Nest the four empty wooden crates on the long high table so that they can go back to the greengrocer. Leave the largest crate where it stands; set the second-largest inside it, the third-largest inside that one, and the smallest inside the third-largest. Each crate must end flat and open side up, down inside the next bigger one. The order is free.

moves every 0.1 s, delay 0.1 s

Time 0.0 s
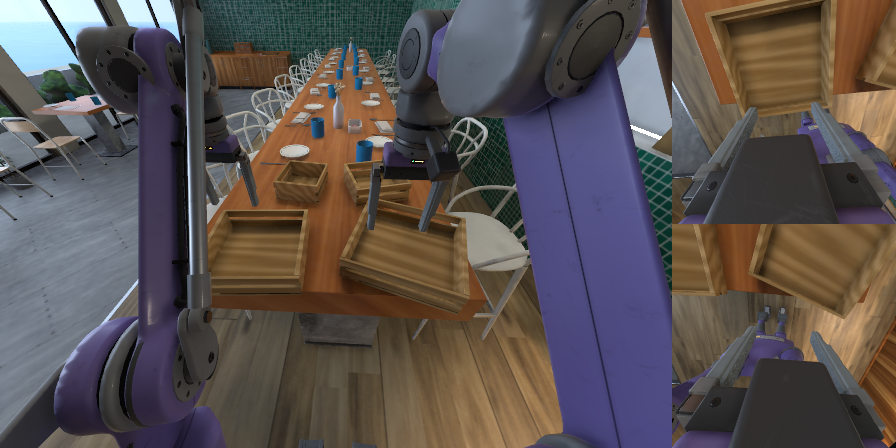C542 R528569325500600500600500496080e545558244 L445577352500600500600500496080e455565269

hold
R500496500e500497500 L500496501e500496499
R500489501e501489499 L500489501e501486497
R500485502501500500500e502482496 L500484502501500500500e502476490
R500488502500500500500e503482492 L500488502500500500500e503475486
R500496500e502490494 L500497500e502485490
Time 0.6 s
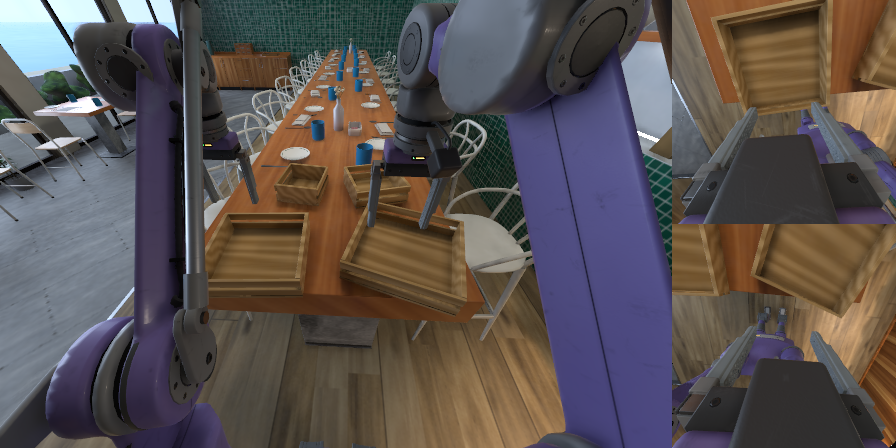C542 R528568326500600501600500496080e546557243 L445576353500600501600500496080e455562267

R500501498 L500502498
hold
hold
R500499501
R500500503500500500460 L500500503
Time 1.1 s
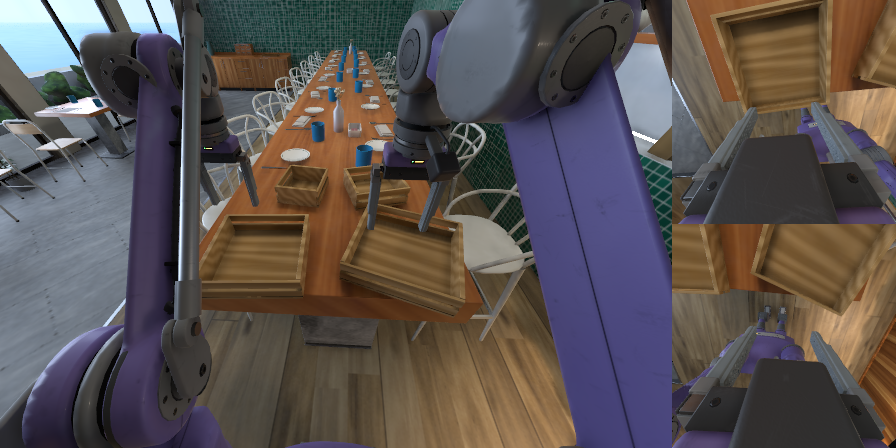C542 R528569325500600501600500496080e546557243 L445577352500600500600500495080e455561266

R498502502500499500460 L496500500
R494503499500497500460 L491499496500499500500
R488506499500493500470 L481499493500497500500
R482509501500490500500 L471500491500496500500
R475513503500487500500 L461501490500495500500
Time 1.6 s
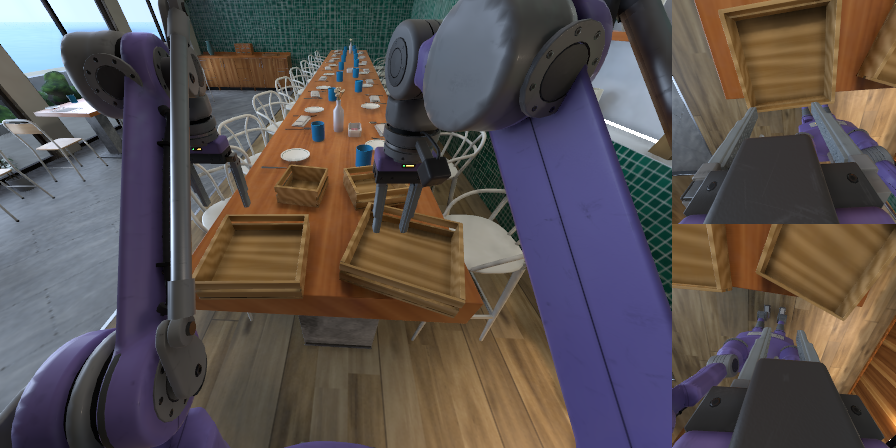C542 R523572326500600501600500505036e546557242 L436577350500600500600500499080e454561264

R470516503500484500500 L454500487500494500500
R468517502500482500500 L450500484500493500500
R468518501500482500500 L449500482500493501500
R468518502499482501500 L450500480499494501500
R467518503499482501500 L452500478499494500500
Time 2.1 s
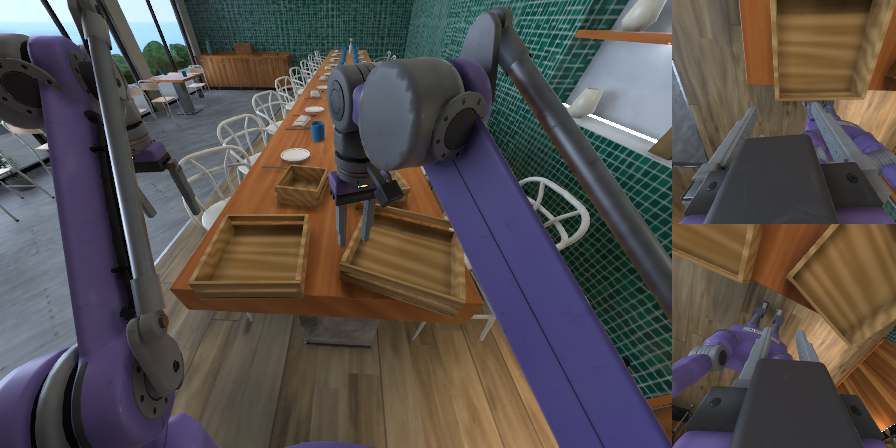C542 R506582327500600500593500538036e546557242 L410577340500600500599500511080e449561262

R467518503500482500500 L453500475500493500500
R467518502500482500500 L454500472500493501500
R467517501500482501500 L456500470500493501500
R468517502500482501500 L458500470500493501500
R468518503500482500500 L463500473499494501500
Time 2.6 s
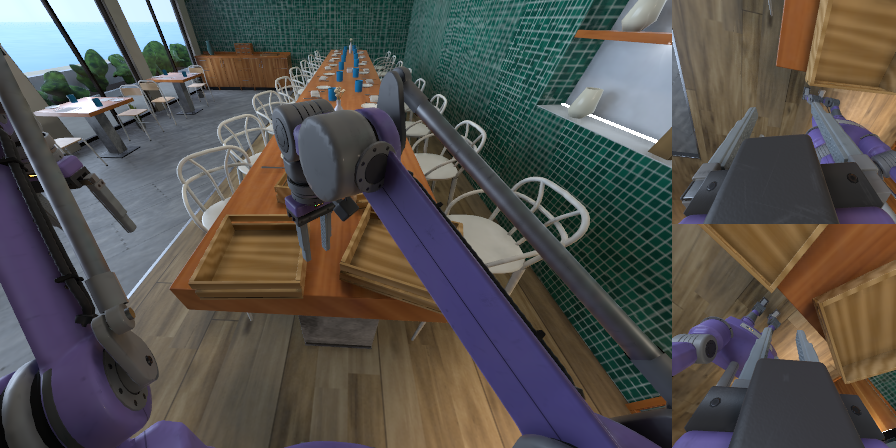C542 R488592328500600500574500567036e542558246 L385577325501600500597499525080e444561259

R467518503500482500500 L469500478499496501500
R467518503500482501500 L478500485500497501500
R468518502500482501500 L487500490500498500500
R468518502500482500500 L494499495
R468518503500482500500
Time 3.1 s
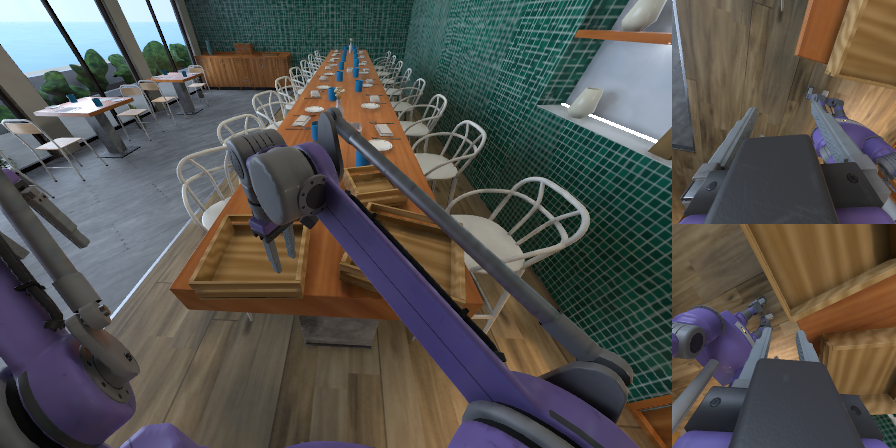C542 R469602329500600500546500589036e536559253 L374577317500600500596500530080e440561259

R467518503500482501500
R467518502500482501500
R468517502500482500500
R469517502500483500500
R472515502500485500500
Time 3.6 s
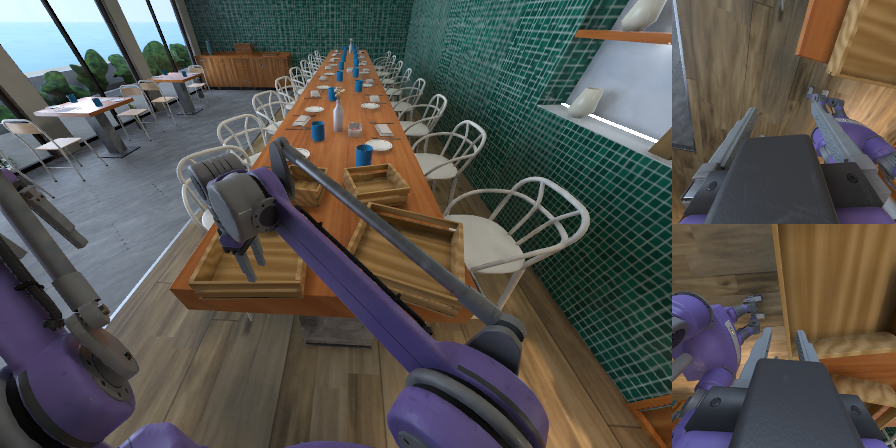C542 R451612330500600500513500599036e526563259 L374577317500600500596500530080e440561259

R477513502500487501500
R484509501500491501500 L500500500
R491505500500495500500
R495503500
R498501500500499500500
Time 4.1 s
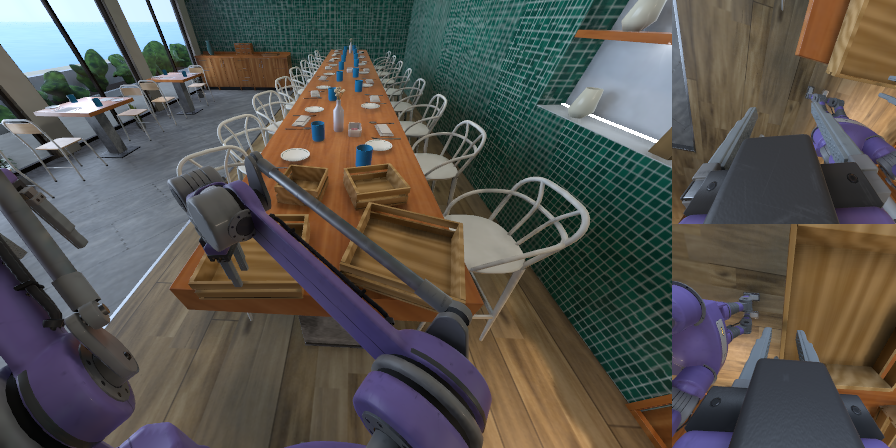C542 R443616330500600500499500600036e521566262 L374577317500600500596500530080e440561259

hold
hold
R501505500
R500511500
R500517500
R500522500
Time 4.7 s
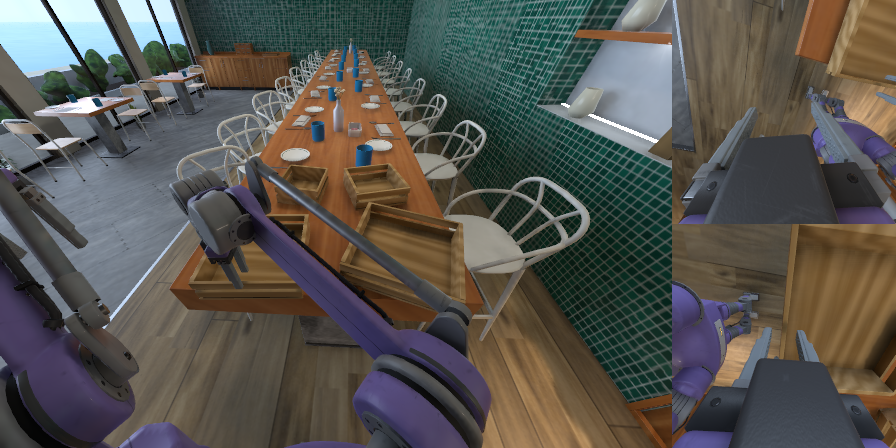C542 R443620330500600500498500600036e521565262 L374577317500600500596500530080e440561259

R500525501
R500525501
R500519501
R501512500
R501506500
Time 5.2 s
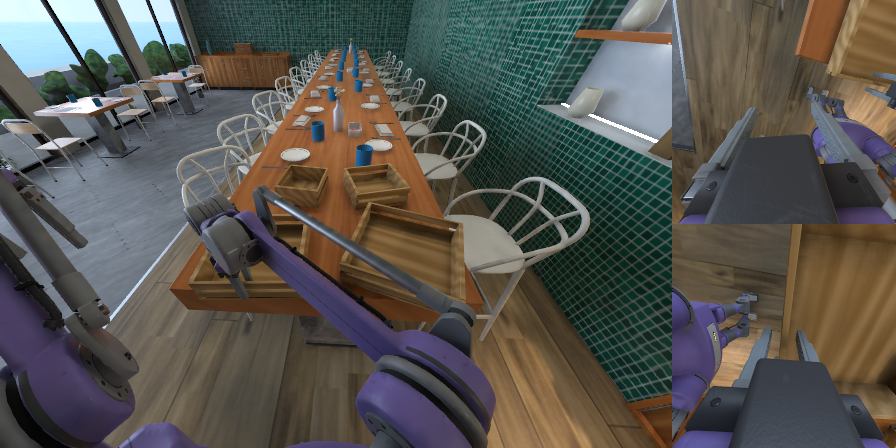C542 R443632331500600500498500600036e522565262 L374577317500600500596500530080e440561259

R500502500
hold
R500500500500500500464
hold
hold
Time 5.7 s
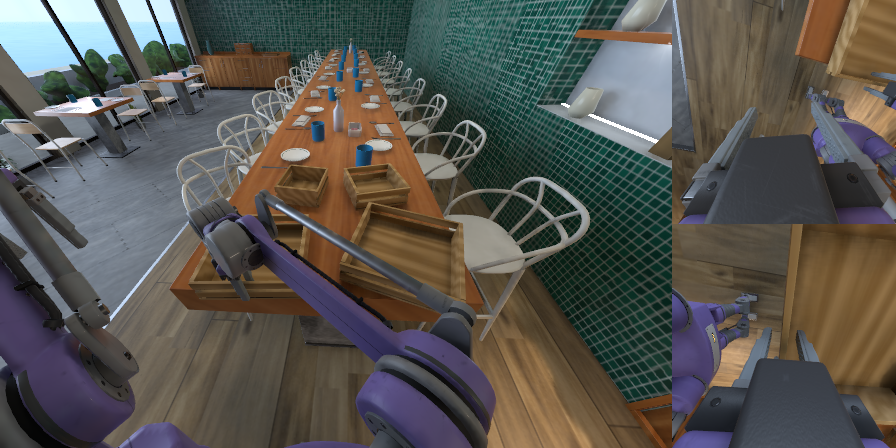C542 R444633331500600500498500600029e522565262 L374577317500600500596500530080e440561259

hold
hold
hold
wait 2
R500497500
R500493500
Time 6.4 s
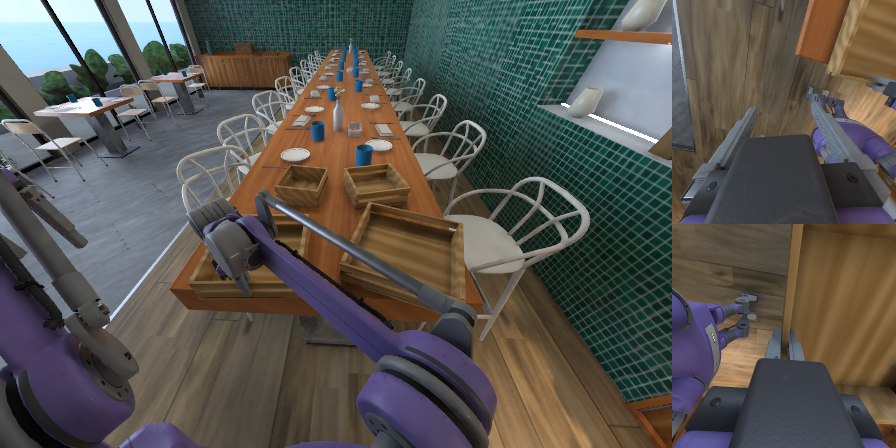C542 R444632331500600500498500600008e522565262 L374577317500600500596500530080e440561259

R500487500
R500480500
R500472501
R501464500
R509461501503501500500
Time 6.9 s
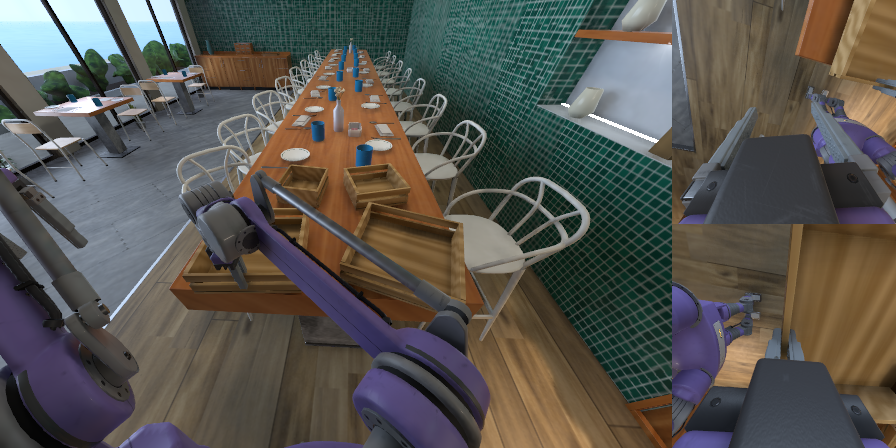C542 R444620330500600498498502600008e521566263 L374577317500600500596500530080e440561259

R520463501502503500500
R534472502502504500500
R544481502502505500500
R550489502503505500500
R552495503503506500500
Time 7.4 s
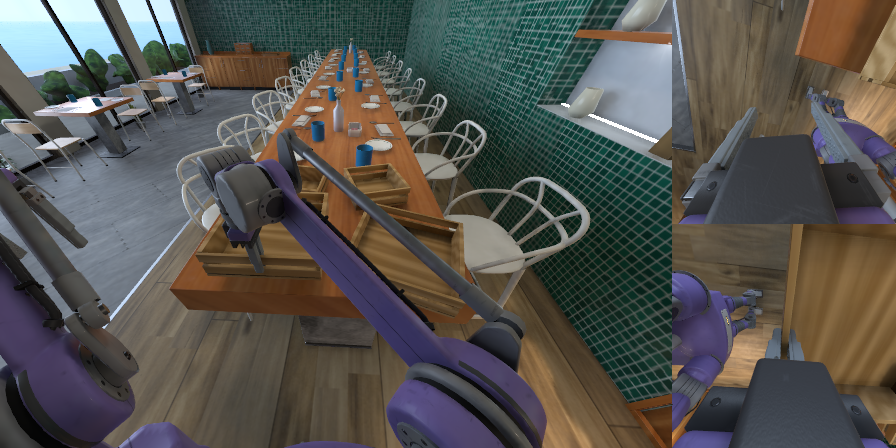C542 R463607331499600498506502600008e531561257 L374577317500600500596500530080e440561259

R553498503503506499500
R553499503503506499500
R553499503503506499500
R553499503503506499500
R553499503503506499500
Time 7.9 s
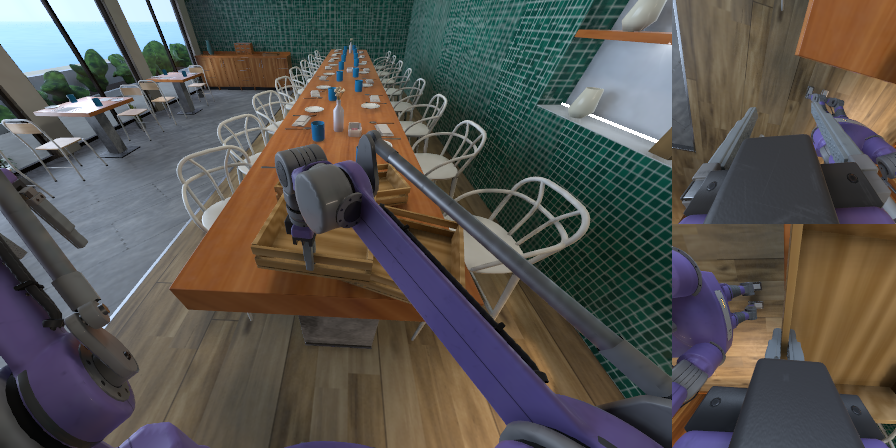C542 R492608333499600498517502598008e544557245 L374577317500600500596500530080e440561259

R553499503503506499500
R553499503503506498500
R553498503503506498500
R551498503502505498500
R548499503502505498500
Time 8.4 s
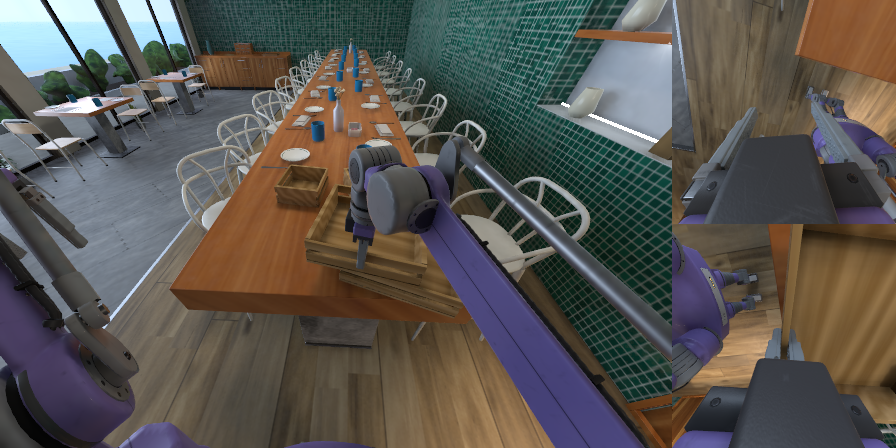C542 R522608334499600498528502596008e548557236 L374577317500600500596500530080e440561259

R541499503503505498500
R535498502503504499500
R528498502503503499500
R521499502
R514499501503501498500
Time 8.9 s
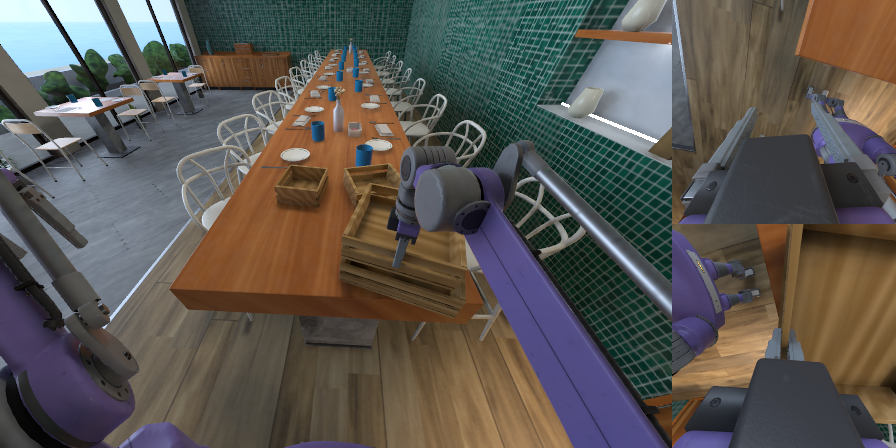C542 R540608335499600499535502594008e547557233 L374577317500600500596500530080e440561259

R508498501
R504498501502501499500
R501498500503501499500
R500498500504500498500
hold
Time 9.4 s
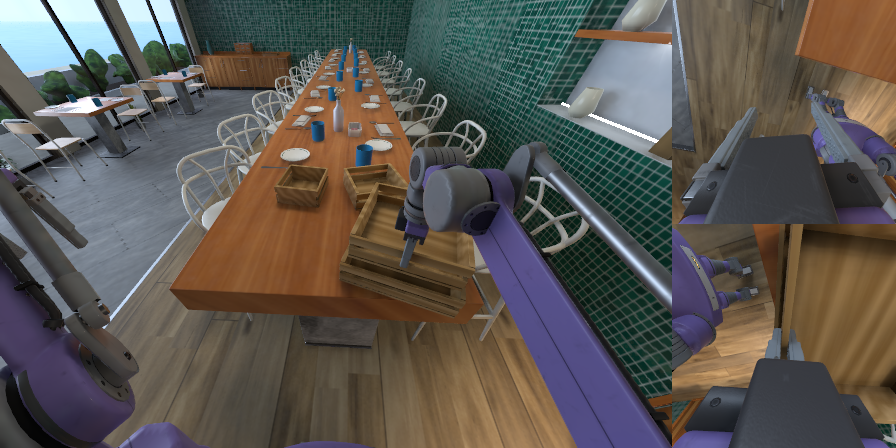C542 R542608335500600500536500593008e547557232 L374577317500600500596500530080e440561259

hold
R499504501
R499510501
R499512500
R500512500
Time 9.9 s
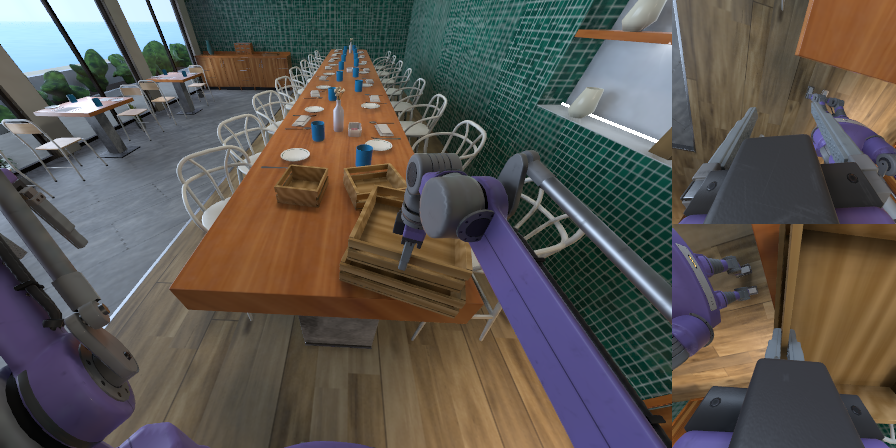C542 R541612335500600500536500593008e547557232 L374577317500600500596500530080e440561259

R500512501
R501512501
R501512503
R502512505
R502511504
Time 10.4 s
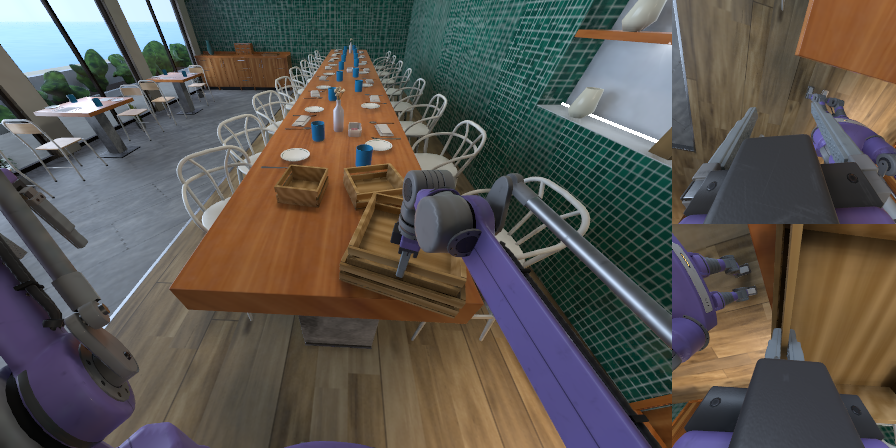C542 R542620337500600500536500593008e547557233 L374577317500600500596500530080e440561259

R501511501
R500511500
R500511500
R500511501
R500511501
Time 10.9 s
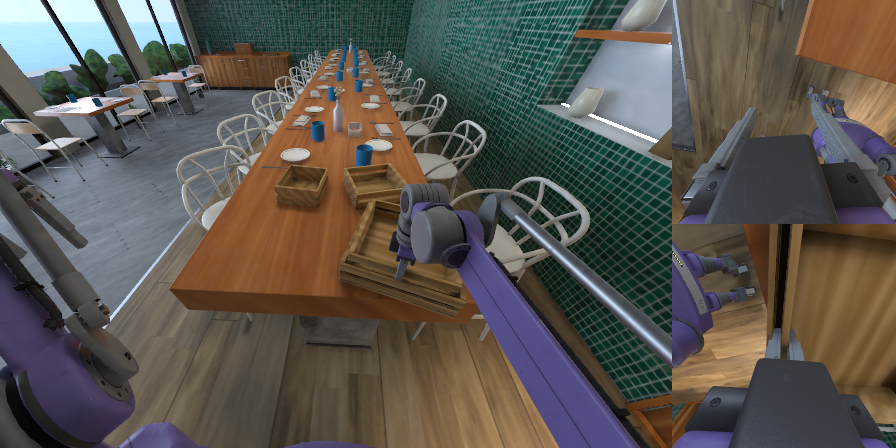C542 R542628337500600500536500593008e547557233 L374577317500600500596500530080e440561259

R500508501
R500504500
R500501500
hold
hold
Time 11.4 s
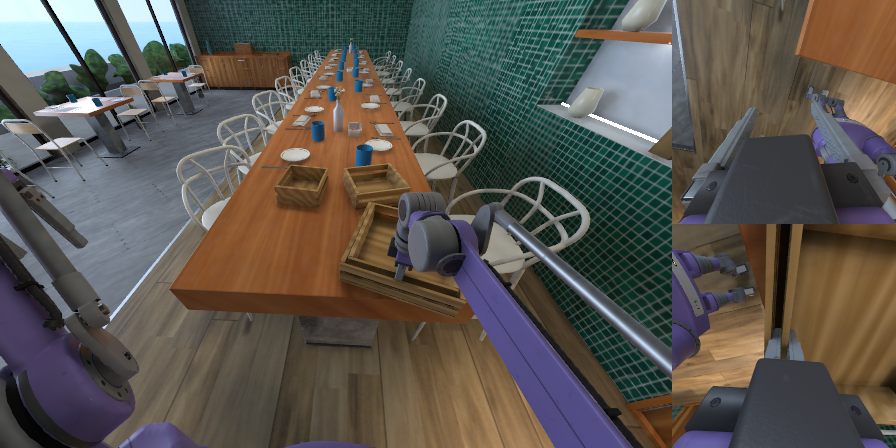C542 R542631337500600500536500593008e547557233 L374577317500600500596500530080e440561259

hold
R500500501500500500510
R500500501500500500505
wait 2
R500498499
R500493499
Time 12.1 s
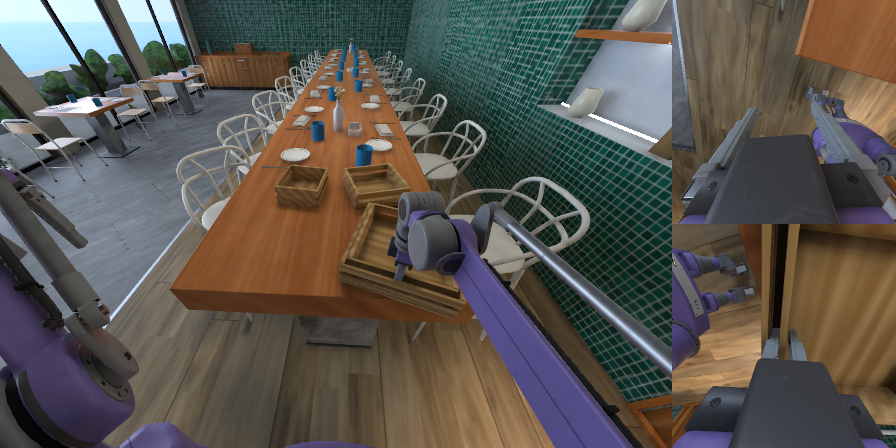C542 R542631337500600500536500593013e547557233 L374577317500600500596500530080e440561259

R500486500
R500479501
R500474500
R500470500
R497473511501503502500
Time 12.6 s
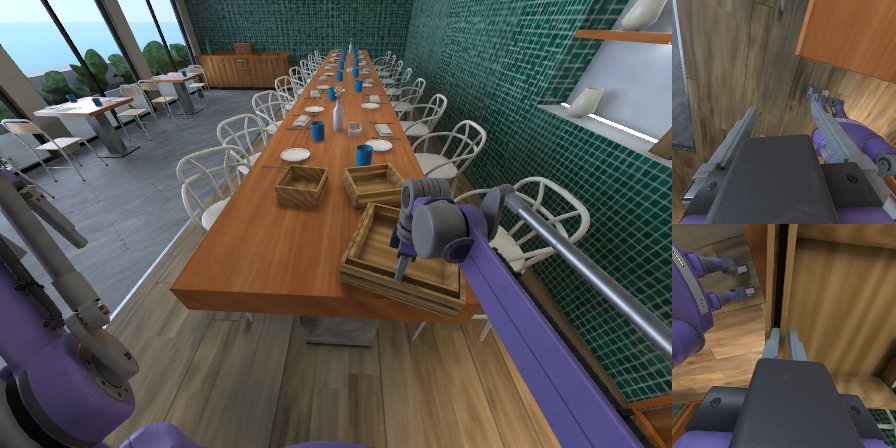C542 R542620337500600500536500593013e547557233 L374577317500600500596500530080e440561259

R492482531503508505500
R488491547504512508500
R487497553504513509500
R487500554505513509523
R487501554507514509500
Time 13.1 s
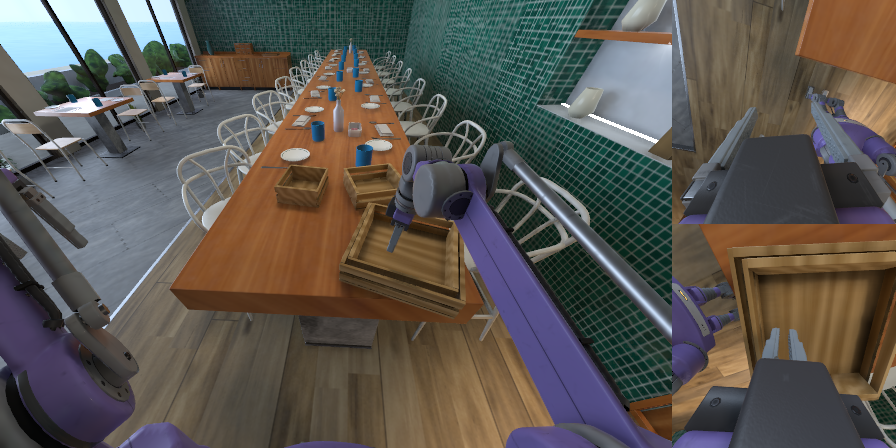C542 R537613358489599507552500585013e546559252 L374577317500600500596500530080e440561259

R487501554507514509500 L500500499
R487501555507514509500
R487501555508514508500
R487501555509514507500
R487500555509514507500
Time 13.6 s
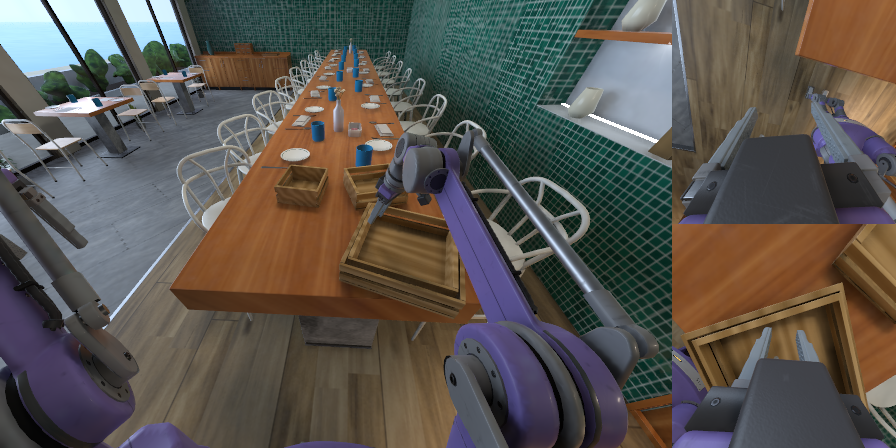C542 R529613388477594524573500568036e546565272 L374577317500600500596500530080e440561259

R488500555509514507500
R489500555509513506500
R489500555510513505500
R488500555511514505500
R488499555511514505500
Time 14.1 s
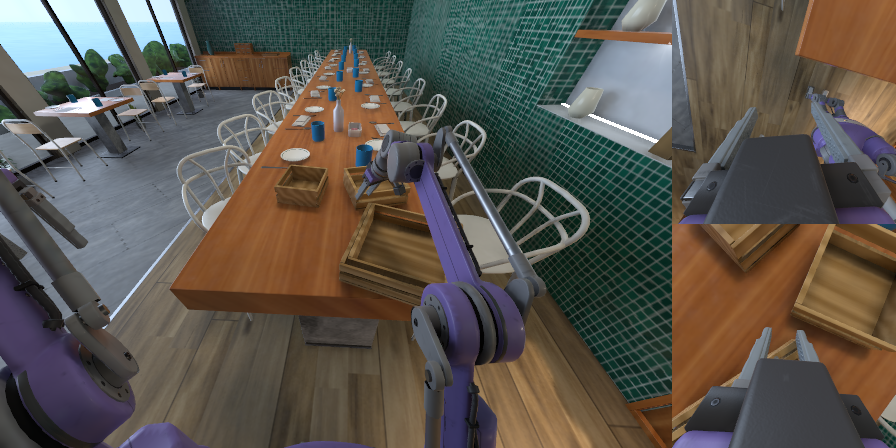C542 R522614419476586545588500547036e543578290 L374577317500600500596500530080e440561259

R490499553511513504500
R491499548513512504500
R492499540514510503500
R494498531512508503500
R496499522509505502500
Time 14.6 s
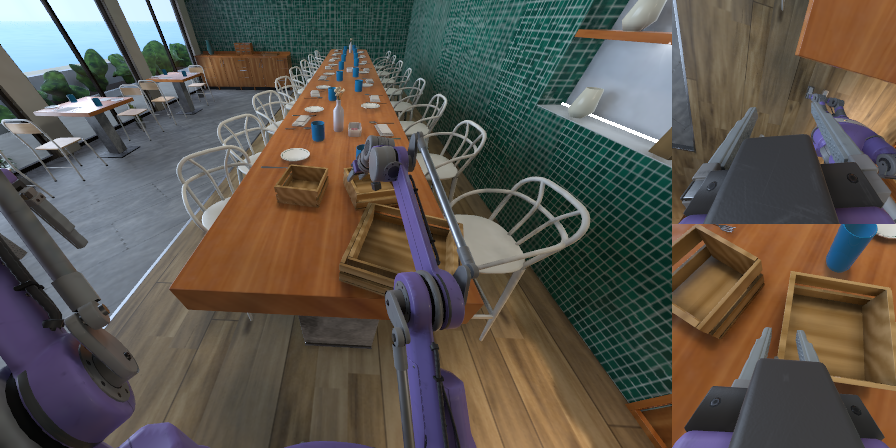C542 R517614444482572567596499527036e539592303 L374577317500600500596500530080e440561259

R498501513506503501500
R499502507
R500501502501501500500
hold
hold
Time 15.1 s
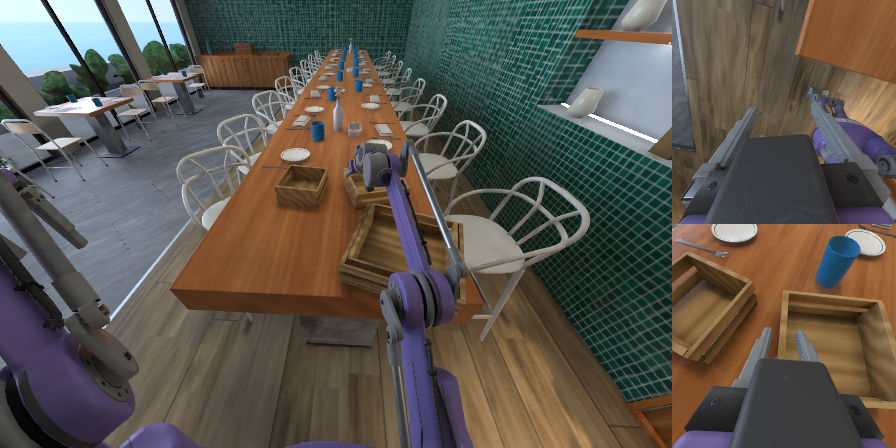C542 R516614449484567573597499522036e538592303 L374577317500600500596500530080e440561259

R500500500
R500502500
R500505500499500500500
R500510499498500500500
R500516498496500499500
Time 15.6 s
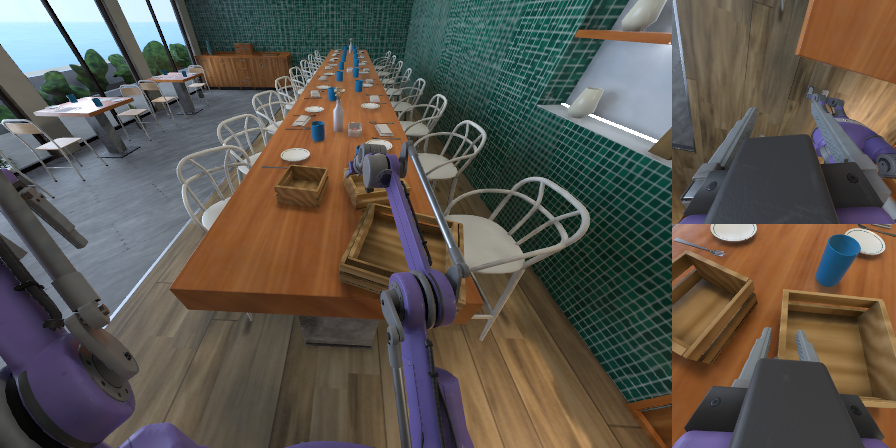C542 R516616449484567572597499522036e538592303 L374577317500600500596500530080e440561259

R500519498495500499500
R500520498496500500500
R500517498497500500500
R500511499497500499500
R500506499
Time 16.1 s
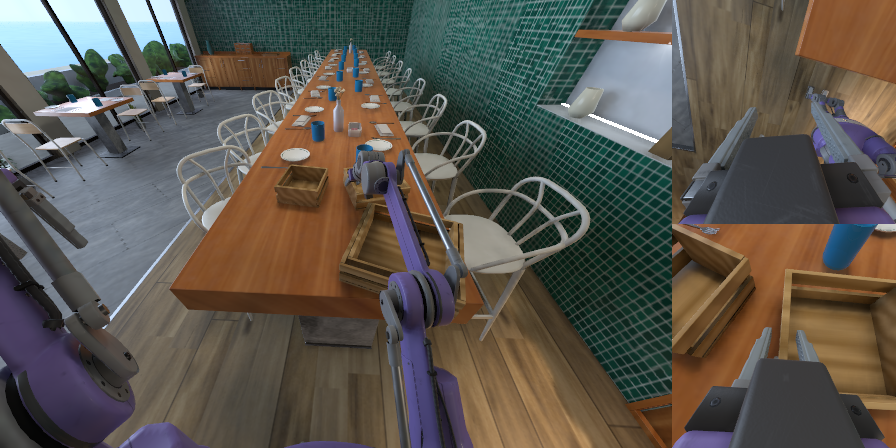C542 R516625448485572567598500522036e538594305 L374577317500600500596500530080e440561259

R500503500499500500500
R500501500
hold
R500500500500500500464
hold
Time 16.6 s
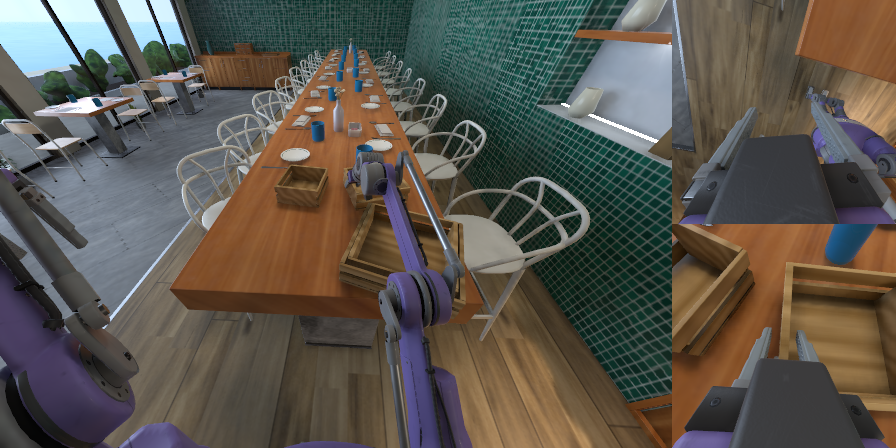C542 R516626448485573566598500522036e538595305 L374577317500600500596500530080e440561259

hold
hold
hold
hold
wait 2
R500497499
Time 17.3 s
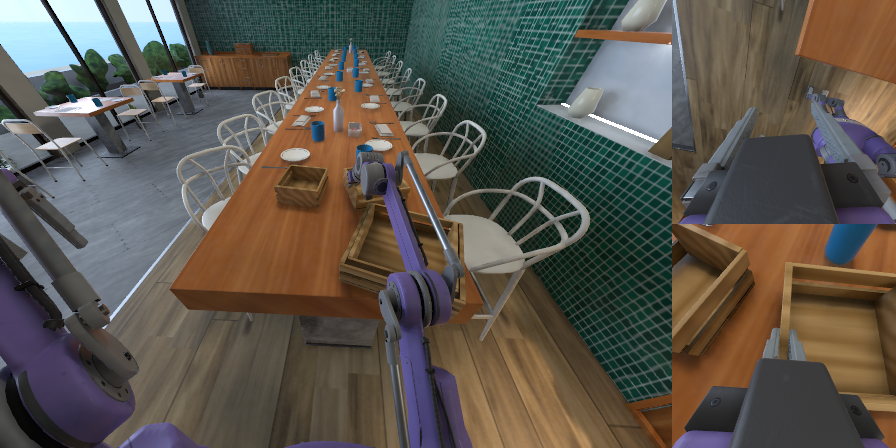C542 R516626448485573567598500522012e538595305 L374577317500600500596500530080e440561259

R500493499501500500500
R500485498502500500500
R501477496504500499500
R502470495505500498500
R501463493506500498500
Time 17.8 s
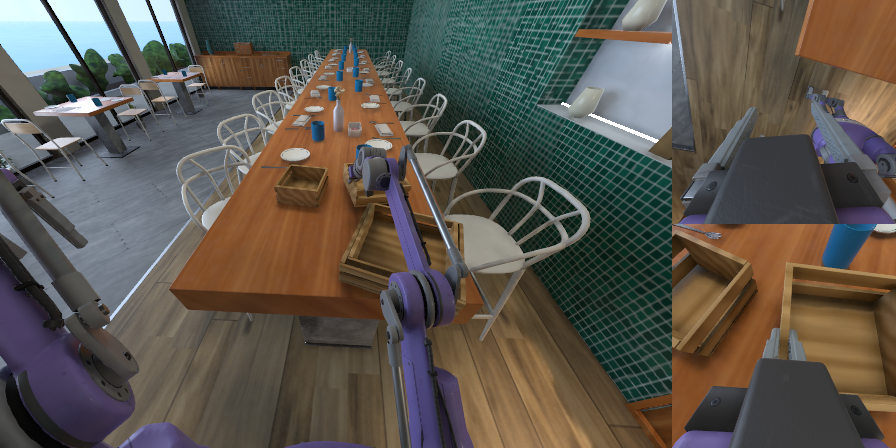C542 R516617447483571569598501522012e539592303 L374577317500600500596500530080e440561259

R501457489506501498500
R502456484505503499500
R503468475499506499500
R504481466493509498500
R504491459494510498500
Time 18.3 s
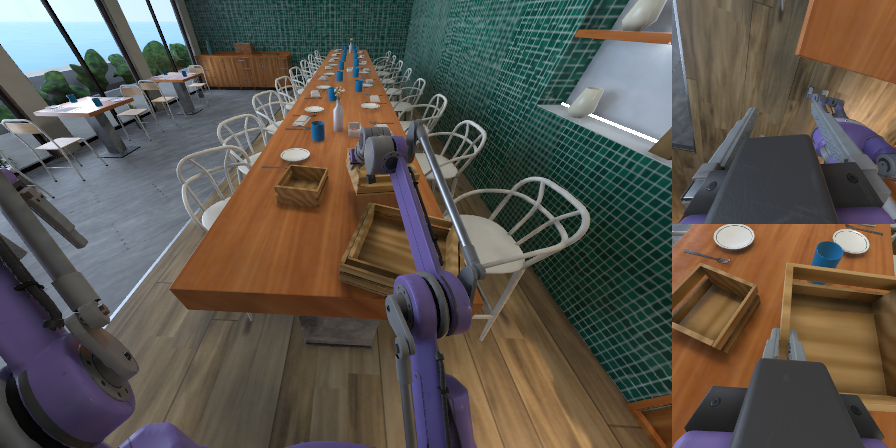C542 R518600435491572569599501512012e538582295 L374577317500600500596500530080e440561259

R504496454498509498500
R506499448500510498500
R508499445500511498500
R508499445500511498500
R508499445500511498500
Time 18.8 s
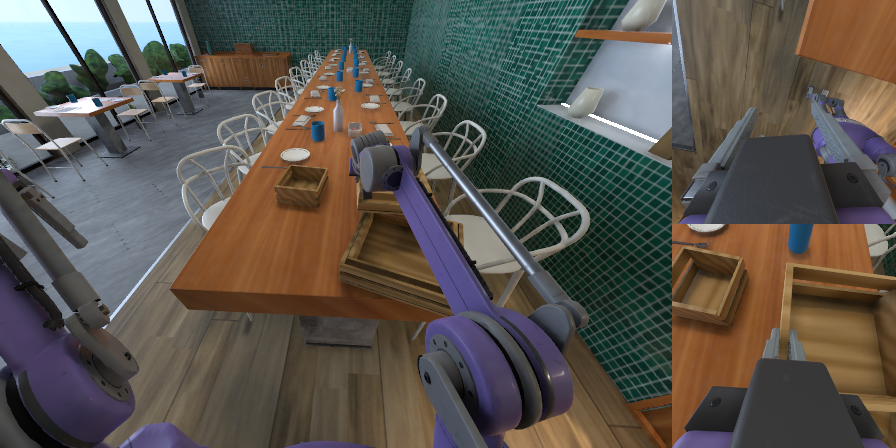C542 R522599408505573568600501491012e541562264 L374577317500600500596500530080e440561259

R509499447500511498500
R508499448500511498500
R508500454500510497500
R507500461499508497500
R505500468499506497500
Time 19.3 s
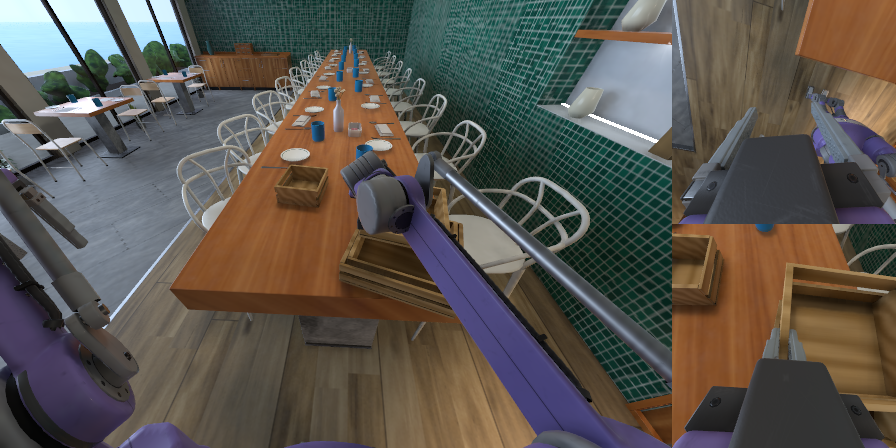C542 R526600381520573565596500471012e546557242 L374577317500600500596500530080e440561259

R505499475500505497500
R503499483500503498500
R502499489499502498500
R501499494
hold
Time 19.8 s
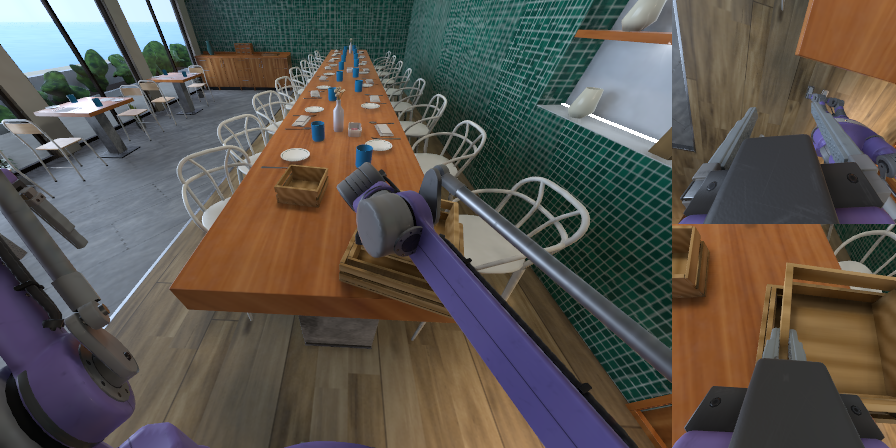C542 R528600372524573563593500464012e548557235 L374577317500600500596500530080e440561259

R500498500500500497500
hold
hold
R501504501500499497500
R501510502
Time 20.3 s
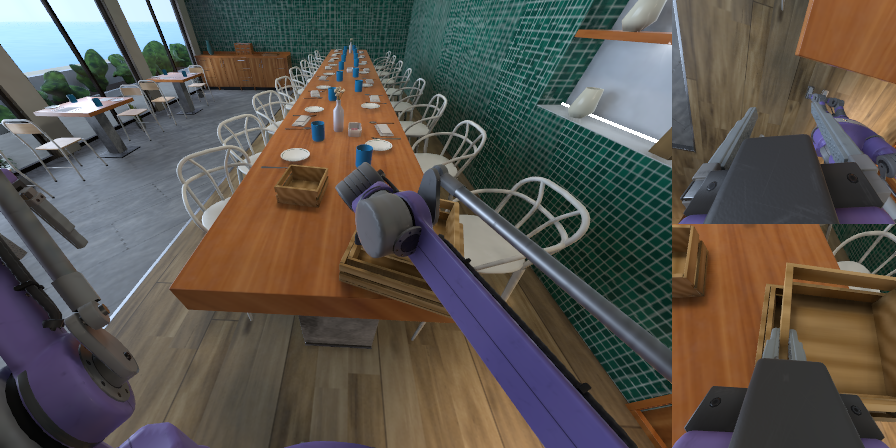C542 R528601373525573564594498465012e548557235 L374577317500600500596500530080e440561259

R501513501500500497500
R501515500
R500519499
R500522499
R500524499
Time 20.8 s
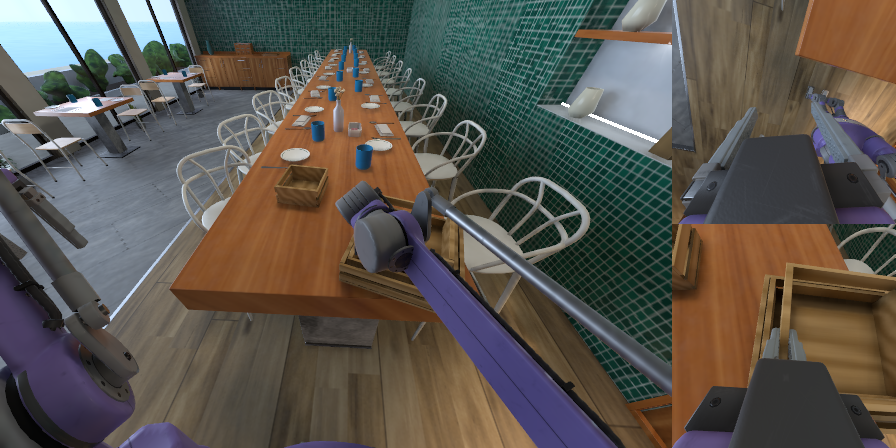C542 R528611373525573564594498465012e548557236 L374577317500600500596500530080e440561259

R500523499
R500519499
R501514499
R501508499
R500504499
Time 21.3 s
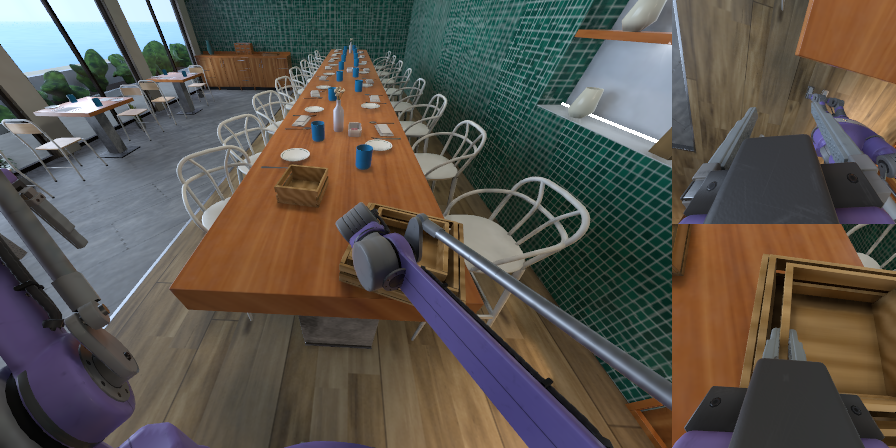C542 R528622373525573564594498465012e548557237 L374577317500600500596500530080e440561259

R500502499
hold
hold
R500499500
hold
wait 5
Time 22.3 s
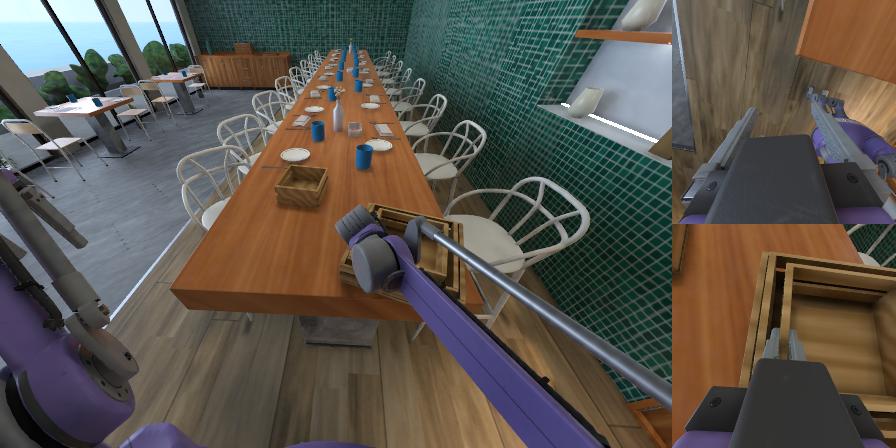C542 R528622373526573564594498465012e547557238 L374577317500600500596500530080e440561259

hold
R500500500500500500510
hold
hold
hold
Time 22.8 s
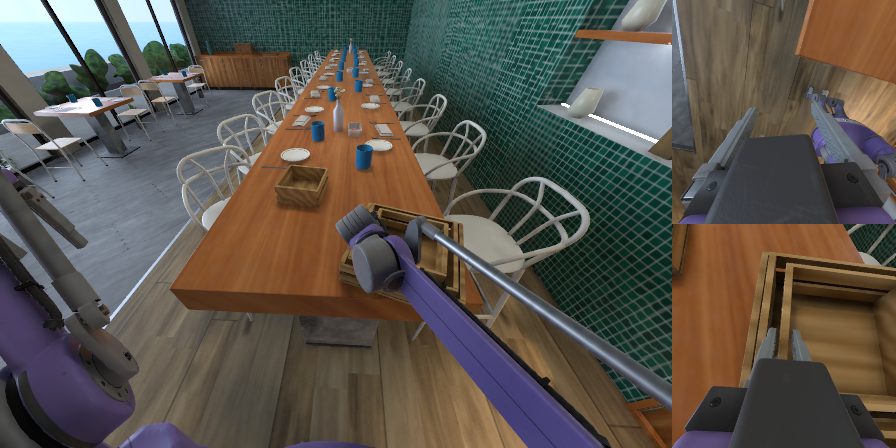C542 R528622373526573564594498465022e548557238 L374577317500600500596500530080e440561259

R500499500
R500495500
R500490500
R500482500
R499476502
